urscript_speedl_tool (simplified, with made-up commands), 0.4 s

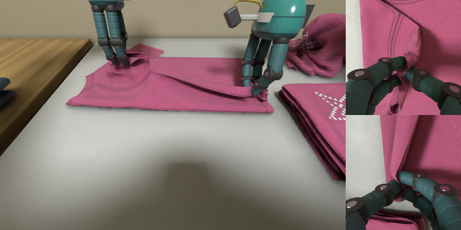R 166 183 241, 0 97 -24, 1 24 97, 0, tips 0 -11 146, 12 2 147, -12 2 146. L -118 158 312, 0 97 -23, 0 23 97, 0, tips 0 9 145, 12 -3 147, -12 -3 147. Base. Head 0 49. Camera 227, 0 75 66, 100 0 0

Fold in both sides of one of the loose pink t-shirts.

right: speedl(in_tool([0.001, 0.021, 0.018, 0.07, 0.00, 0.00]), a=5)
right: rq_move(254)
right: set_thumb([0.000, 0.000, 0.000])
right: set_index([0.000, 0.000, 0.000])
right: set_middle([0.000, 0.000, 0.000])
left: speedl(in_tool([0.000, 0.043, 0.044, 0.04, 0.02, 0.00]), a=5)
left: rq_move(255)
left: set_thumb([0.000, 0.000, 0.000])
left: set_index([0.000, 0.000, 0.000])
left: set_middle([0.000, 0.000, 0.000])
set_base([0.000, 0.000, 0.000])
set_head([0.00, 0.00])
